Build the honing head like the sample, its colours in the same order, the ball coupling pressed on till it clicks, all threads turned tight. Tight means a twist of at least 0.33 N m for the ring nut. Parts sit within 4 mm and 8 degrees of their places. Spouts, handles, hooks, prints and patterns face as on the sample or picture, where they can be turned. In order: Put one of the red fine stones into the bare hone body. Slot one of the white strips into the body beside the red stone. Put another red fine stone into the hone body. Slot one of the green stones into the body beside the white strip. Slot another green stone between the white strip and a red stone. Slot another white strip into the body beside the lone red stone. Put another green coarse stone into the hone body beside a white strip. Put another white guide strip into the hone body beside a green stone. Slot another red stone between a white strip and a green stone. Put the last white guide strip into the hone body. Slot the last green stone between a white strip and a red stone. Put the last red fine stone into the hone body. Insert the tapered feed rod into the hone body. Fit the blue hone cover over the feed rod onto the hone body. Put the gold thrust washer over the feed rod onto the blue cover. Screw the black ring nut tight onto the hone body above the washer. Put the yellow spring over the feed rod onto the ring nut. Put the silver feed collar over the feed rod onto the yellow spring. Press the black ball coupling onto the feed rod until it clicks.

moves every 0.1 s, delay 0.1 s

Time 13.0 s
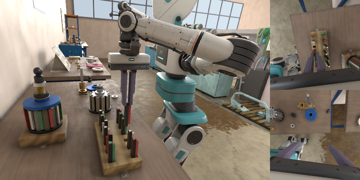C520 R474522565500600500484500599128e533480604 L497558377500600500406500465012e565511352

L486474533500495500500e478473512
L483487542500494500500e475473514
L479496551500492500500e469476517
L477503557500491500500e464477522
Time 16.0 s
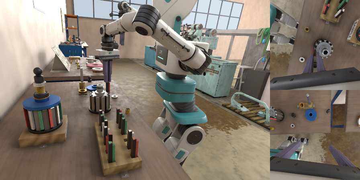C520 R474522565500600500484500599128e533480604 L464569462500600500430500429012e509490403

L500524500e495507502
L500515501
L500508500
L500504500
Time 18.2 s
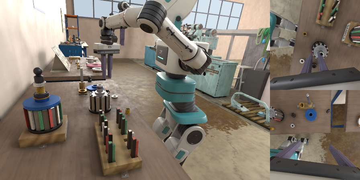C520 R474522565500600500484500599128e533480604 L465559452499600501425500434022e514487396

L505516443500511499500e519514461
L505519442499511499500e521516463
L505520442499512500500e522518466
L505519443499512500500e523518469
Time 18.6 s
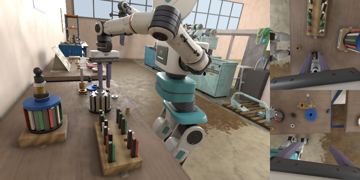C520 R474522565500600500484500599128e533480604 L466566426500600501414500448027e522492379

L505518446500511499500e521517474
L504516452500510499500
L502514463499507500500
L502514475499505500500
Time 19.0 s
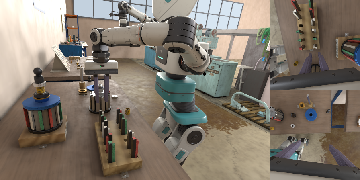C520 R474522565500600500484500599128e533480604 L468574404500600501407501463027e532500367

L501516487499503500500
L500518496499501500481
L500514500
L500506500
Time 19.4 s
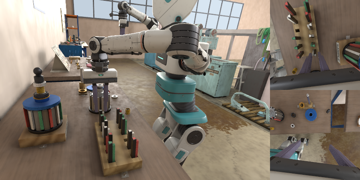C520 R474522565500600500484500599128e533480604 L468581399500600500406500466027e534504364

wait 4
L500500500500500500495
hold
hold
L500494500
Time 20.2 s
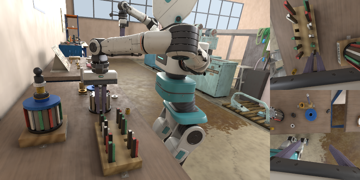C520 R474522565500600500484500599128e533480604 L468582399500600500406500466012e534505364

L500488500
L500480501
L500476502
L499476508500503500500e500488505
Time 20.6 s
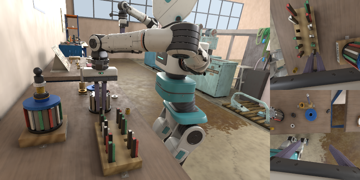C520 R474522565500600500484500599128e533480604 L468577399500600500406500466012e534504364

L499478517500506500500e496487508
L499476529500510500500e490486512
L499473540500514500500e486484517
L499472548500516500500
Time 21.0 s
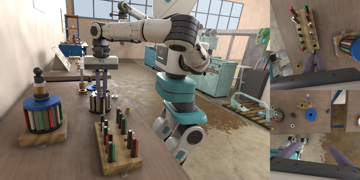C520 R474522565500600500484500599128e533480604 L468567406500600500403500475012e532498368

L499473553500518500500
L499478556501519500500
L499485555501519500500e479488530
L499492549500517500500e481491529
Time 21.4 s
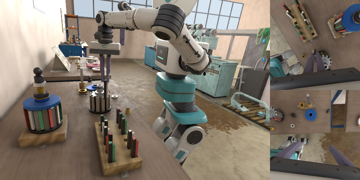C520 R474522565500600500484500599128e533480604 L468555429500600500400500502012e523491379

L499497541500514500500e484495524
L499503528501509500500e488499516
L499505517501505500500
L500507507501503500500
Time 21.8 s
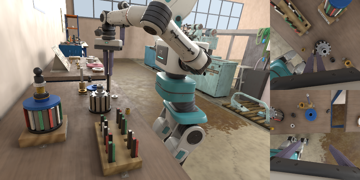C520 R474522565500600500484500599128e533480604 L468554447500600500403500523012e516489390

L500506502
L500503500
L500501500
hold
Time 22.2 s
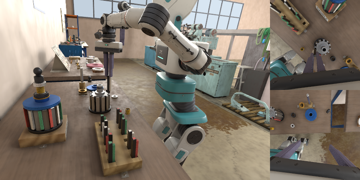C520 R474522565500600500484500599128e533480604 L468556449500600500403500525012e515490391

hold
L499503498
L499507497
L499511498
L500513500
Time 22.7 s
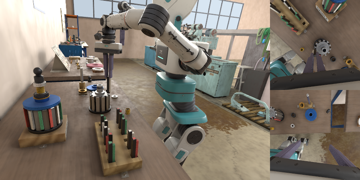C520 R474522565500600500484500599128e533480604 L468558449500600500403500525012e515491390

L500517501
L500523500
L500529501
L500533501
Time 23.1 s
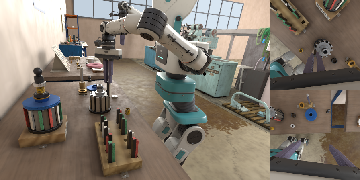C520 R474522565500600500484500599128e533480604 L468566449500600500403500525012e513494389

L500530501e495509501
L500523501
L500514500
L500508500
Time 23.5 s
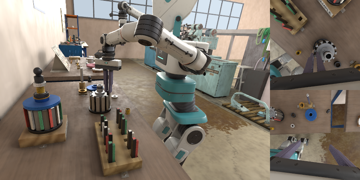C520 R474522565500600500484500599128e533480604 L467579449500600500403500525012e511498389

L500503500
L500501500
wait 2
L500500500500500500510
hold
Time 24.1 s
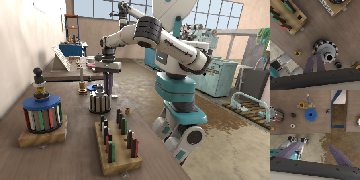C520 R474522565500600500484500599128e533480604 L467581449500600500403500525012e511499389

hold
hold
L500497500
L500491500
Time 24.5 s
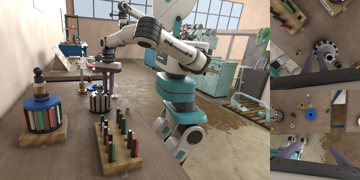C520 R474522565500600500484500599128e533480604 L468581449500600500403500525022e511499389

L500483500
L500476499
L503477493500497500505
L508486484500493500500
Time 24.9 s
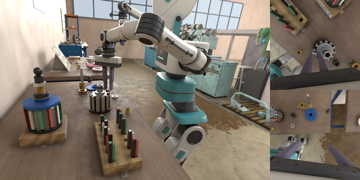C520 R474522565500600500484500599128e533480604 L467573449500600501403500524022e512497389

L513495472500489500500
L518502459499484500500
L522507451499481500500e534502464
L524509446500479499500e540505463
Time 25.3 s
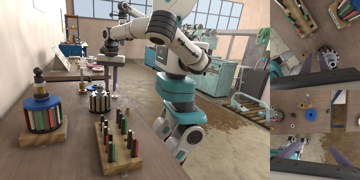C520 R474522565500600500484500599128e533480604 L475572431499600500400499501027e525496375

L524508447500479499500
L522507452500481499500
L518507462499484500500
L513507472499489500500
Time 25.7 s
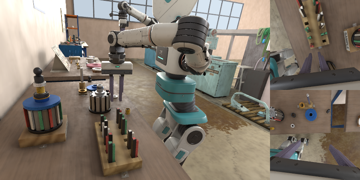C520 R474522565500600500484500599128e533480604 L483575412500600501403500474027e538500363

L507511482499493499500
L503516492
L501516499500500500481
L500510501500500500500
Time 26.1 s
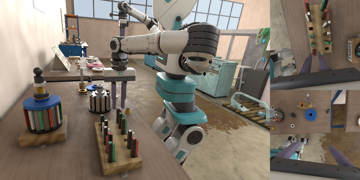C520 R474522565500600500484500599128e533480604 L486580405500600500406500466027e544504358

L499504500
hold
L500500500
hold
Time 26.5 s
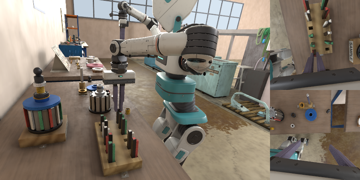C520 R474522565500600500484500599128e533480604 L486582405500600500406500466012e544505358

hold
L500500500500500500495
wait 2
L500494500e501494501
L500487500
L500480500
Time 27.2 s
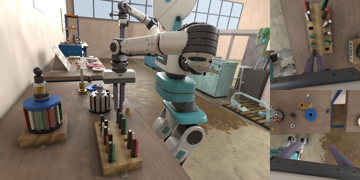C520 R474522565500600500484500599128e533480604 L486580405500600500406500466012e544504359

L499476501500499500500
L496478506500495500500
L492481512500488500500
L485480520500480500500
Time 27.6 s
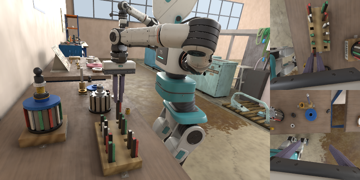C520 R474522565500600500484500599128e533480604 L485571407500600500408500460012e544501360

L479477527500472500500e476477523
L474472534500464500500e472472532
L471469539500459501500e470472538
L469468541500457501500e471473542
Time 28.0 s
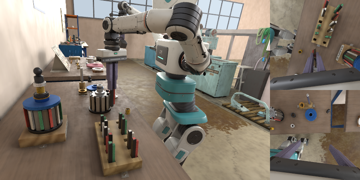C520 R474522565500600500484500599128e533480604 L475560420501600500437501423012e534492370

L469468542500456501500
L468470543500455501500
L467473544500454501500
L467481544500454500500
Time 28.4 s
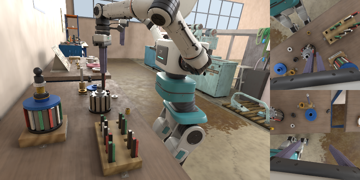C520 R474522565500600500484500599128e533480604 L462547440500600500500500400012e522481390

L468490542500456501500
L472498536500461501500
L477504529500468501500
L484513519500479501500e490507526
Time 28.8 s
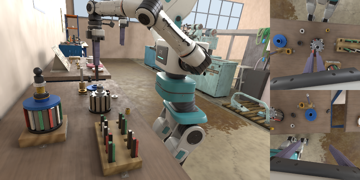C520 R474522565500600500484500599128e533480604 L449543457501600500558500419012e512480414

L491521511500488501500
L496524505500494501500
L499523501
L500516499
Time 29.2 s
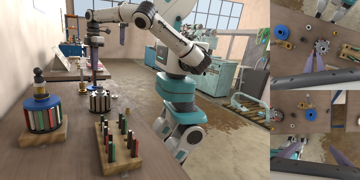C520 R474522565500600500484500599128e533480604 L446553462500600500571500430012e509484421

L500509499
L500504500
hold
hold
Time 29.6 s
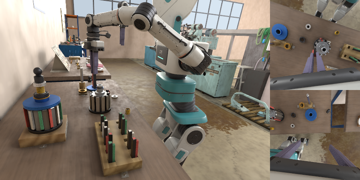C520 R474522565500600500484500599128e533480604 L446556462500600500571500430012e508485420

hold
L500504500
L501509500
L501511499
L500512499
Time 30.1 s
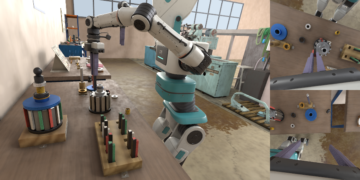C520 R474522565500600500484500599128e533480604 L446559462500600500571500430012e508485420

L500518500
L500523500
L500529500
L500532500
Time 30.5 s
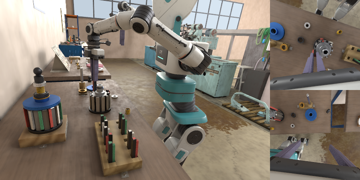C520 R474522565500600500484500599128e533480604 L446568462500600500571500430012e506488418

L500529500
L500522500
L500514500
L500508500
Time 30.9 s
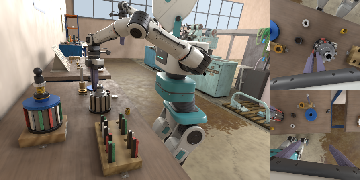C520 R474522565500600500484500599128e533480604 L446580462500600500571500430012e504493418

hold
hold
L500500500500500500510
hold
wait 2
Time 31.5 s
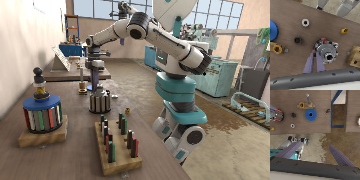C520 R474522565500600500484500599128e533480604 L446581462500600500571500430012e503494418

hold
hold
L501499500
L501494500
L500486500
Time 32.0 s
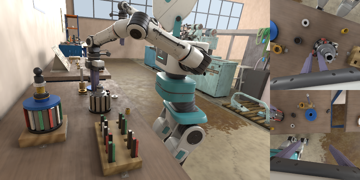C520 R474522565500600500484500599128e533480604 L446581462500600500571500430022e503494418

L499473500
L500462500
L502461497500498500500e509483502
L503465492500496500505e510484498
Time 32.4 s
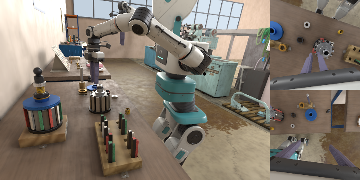C520 R474522565500600500484500599128e533480604 L446568462499600500571500430022e506489418

L507475480500491499500e512486487
L512486468501486499500e515487474
L517498454500481500500e518492459
L520507446500476500500e520500449
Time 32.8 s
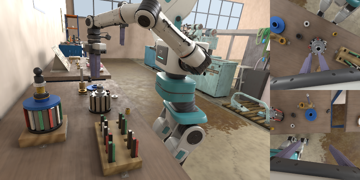C520 R474522565500600500484500599128e533480604 L450559451500600500582500443027e511483412

L521511443500474499500e522505448
L522512442500474499500e524510450
L522513442499474499500e526517450
L522513442499474499500e528519454
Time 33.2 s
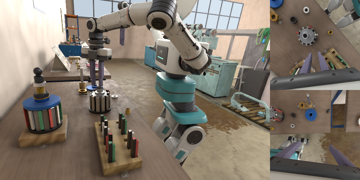C520 R474522565500600500484500599128e533480604 L459563425500600501598500479027e521484388

L521513442500475500500e530520458
L521512444500476500500e530523463
L519511451499478499500e527521471
L515511459499482499500e521518479
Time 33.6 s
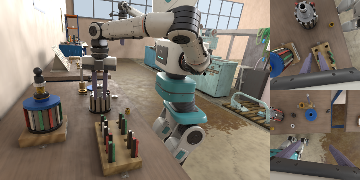C520 R474522565500600500484500599128e533480604 L469569397499600501598500521027e537496366

L510514472499488499500e514516485
L506518483499492499500e507516490
L503523492
L501524498500499500480
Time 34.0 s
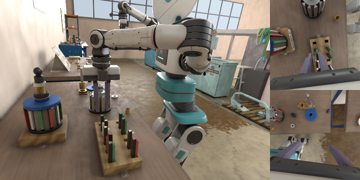C520 R474522565500600500484500599128e533480604 L472576389500600500594500534027e541502361

L500517501
L500508501
hold
hold
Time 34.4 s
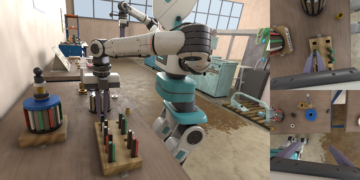C520 R474522565500600500484500599128e533480604 L472582389500600500594500534012e540505360

hold
hold
L500494500
L500486500
L499479500
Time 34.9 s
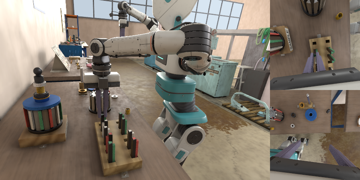C520 R474522565500600500484500599128e533480604 L472581389500600500594500534012e541504360

L499476501500502500500
L498479508500508500500
L496482516500514500500
L493482527500524500500
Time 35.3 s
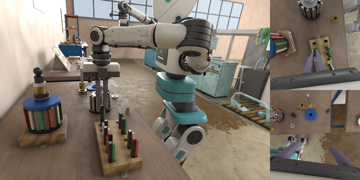C520 R474522565500600500484500599128e533480604 L471571391500600500596500526012e541502361

L490479536500533500500
L487477545500542500500e475485522
L485475552500548500500
L485479554500550501500
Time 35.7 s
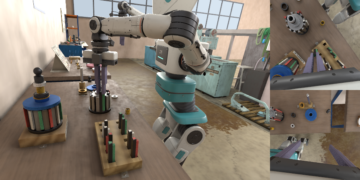C520 R474522565500600500484500599128e533480604 L466562408501600500596500472012e532497368

L486486553500549501500
L487492547501544500500
L489496540501538500500
L492499531501530500500
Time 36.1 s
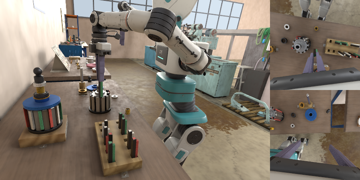C520 R474522565500600500484500599128e533480604 L461556431501600500554499416012e520494381

L494500523500521501500
L496500514500513501500
L497500507500507500500
L499500502
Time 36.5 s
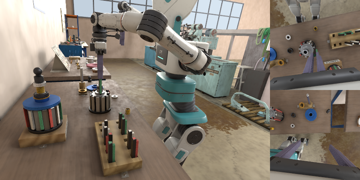C520 R474522565500600500484500599128e533480604 L459556440500600500528500404012e514495388

hold
hold
L500499500
L500500500
L499504500
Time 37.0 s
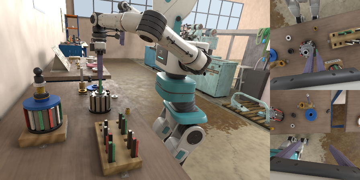C520 R474522565500600500484500599128e533480604 L459556440500600500527500404012e513495389

L499509500e500501500
L499512501e500502499
L499513501e499504498
L500518500e498507497
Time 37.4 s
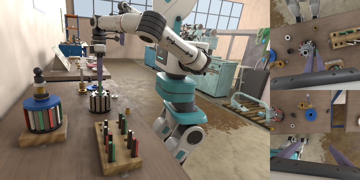C520 R474522565500600500484500599128e533480604 L458560440500600500527500404012e513495389

L500523500e498510496
L501529500e497512496
L501532500e497513496
L500529501e497511498
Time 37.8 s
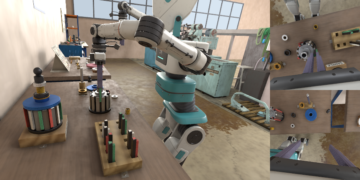C520 R474522565500600500484500599128e533480604 L458570440500600500527500404012e512500388

L500522500
L500514501
L500508500
hold
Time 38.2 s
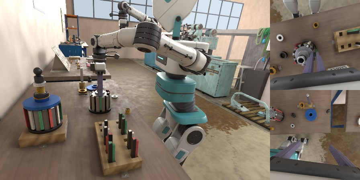C520 R474522565500600500484500599128e533480604 L458580440500600500527500404012e510504387

hold
hold
L500500500500501500510
hold
hold
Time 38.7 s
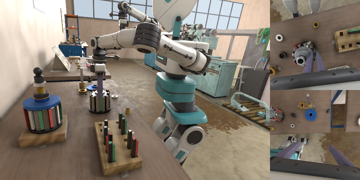C520 R474522565500600500484500599128e533480604 L458581440500600500527500404012e510504387

hold
hold
hold
L500497500
L500491500
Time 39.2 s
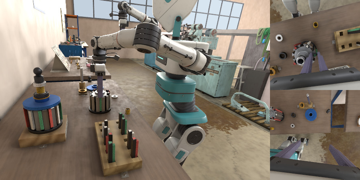C520 R474522565500600500484500599128e533480604 L458581440500600500526500404022e510504387

L500483500
L501476499
L504477495500504500505
L509485488500512500500
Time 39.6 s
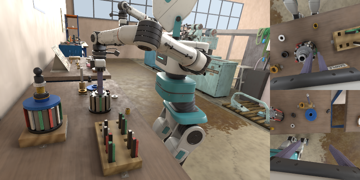C520 R474522565500600500484500599128e533480604 L458574440500600500526500404022e511501387

L515494478500521500500
L522500469500529500500
L528504462500537500500
L533507455500544499500
